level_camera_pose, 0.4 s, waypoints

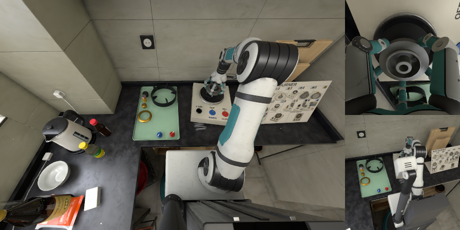R 309 619 621, 1 100 3, -91 2 -40, 100, tips 0 -55 146, 56 -17 146, 35 49 147, -34 47 146, -52 -17 146. Base. Camera 759, 0 85 53, 100 0 0
R577655405501600503409502460100t500500500i500500500m500500500r500500500l500500500 B500500500

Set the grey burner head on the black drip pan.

R577657405501600503409502459085t500522495i469513493m478473493r521473492l530514492
